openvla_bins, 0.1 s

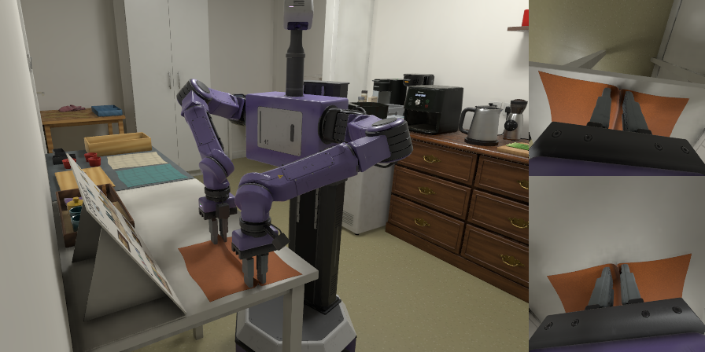R -129 175 1047, -1 95 31, 88 -14 45, 17. L -21 237 857, -1 95 31, -88 14 -45, 22. Base. Camera 503, 1 -95 -31

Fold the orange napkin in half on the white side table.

128 128 128 127 128 128 38 128 128 128 128 128 128 44 128 128 128
